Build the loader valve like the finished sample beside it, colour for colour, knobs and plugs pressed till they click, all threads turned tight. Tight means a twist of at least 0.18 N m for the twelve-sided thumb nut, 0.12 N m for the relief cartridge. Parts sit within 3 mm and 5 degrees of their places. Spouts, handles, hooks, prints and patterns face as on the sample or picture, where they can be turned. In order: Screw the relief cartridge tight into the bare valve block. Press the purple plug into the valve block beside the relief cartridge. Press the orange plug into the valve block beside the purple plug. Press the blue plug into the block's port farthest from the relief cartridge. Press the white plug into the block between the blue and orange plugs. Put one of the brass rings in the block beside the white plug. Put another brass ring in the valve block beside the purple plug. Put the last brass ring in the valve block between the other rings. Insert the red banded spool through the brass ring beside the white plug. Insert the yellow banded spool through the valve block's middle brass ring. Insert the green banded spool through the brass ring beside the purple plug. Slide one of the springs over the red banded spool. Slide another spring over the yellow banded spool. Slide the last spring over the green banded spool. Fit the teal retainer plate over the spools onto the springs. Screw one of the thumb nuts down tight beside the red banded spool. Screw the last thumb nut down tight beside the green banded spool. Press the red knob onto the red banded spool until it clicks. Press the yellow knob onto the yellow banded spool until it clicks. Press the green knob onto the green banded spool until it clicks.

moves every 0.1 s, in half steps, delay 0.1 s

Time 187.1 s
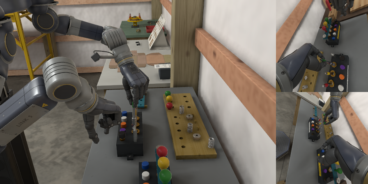C526 R471596389500600500547500588017t515524624i515569625m507543574r490540566l479539559e400589355 L492602445500600499439501579000t517465624i518445626m506455562r489457556l478458551e464564543

hold
hold
hold
Lt501486495
hold
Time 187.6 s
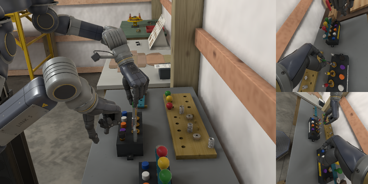C526 R471596389500600500547500588017t515524624i515569625m507543574r490540566l479539559e400589356 L492602445500600499439501579000t517465624i518445626m506455562r489457556l478458551e464564543

L498500504
L498500504502500500500e502492502
Le504490500
hold
hold
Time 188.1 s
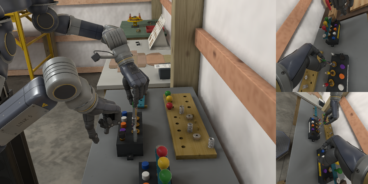C526 R471596389500600500547500588017t515524624i515569625m507543574r490540566l479539559e400589356 L492602445500600500439500579000t517465624i518445626m506455562r489457556l478458551e465563543

L498502500498500494500
L496506500496500490500
L496508502
L498508502
L498508502
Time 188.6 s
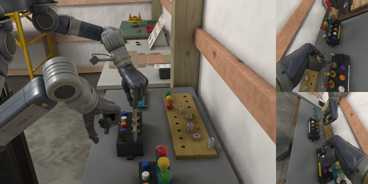C526 R471596389500600500547500588017t515524624i515569625m507543574r490540566l479539559e400589356 L492604445504600498439504579000t517465624i518445626m506455562r489457556l478458551e464565544

L498508502
L498508502
L496508502
L496508504
L498508504
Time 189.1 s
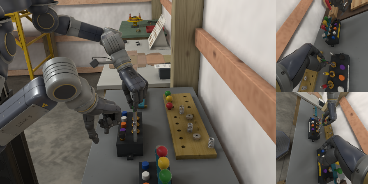C526 R471596389500600500547500588017t515524624i515569625m507543574r490540566l479539559e400589356 L491606445504600498439504579000t517465624i518445626m506455562r489457556l478458551e463566544

L498508502
L498506500
L498504502
L498500502
hold
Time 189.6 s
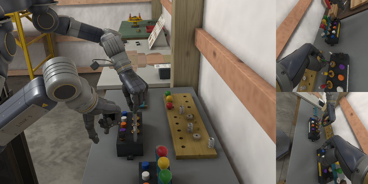C526 R471596389500600500547500588017t515524624i515569625m507543574r490540566l479539559e400589356 L491609445504600498439504579000t517465624i518445626m506455562r489457556l478458551e462568544

hold
L498510502
L498522502
L498526502
L498526502
L498522502e498504500
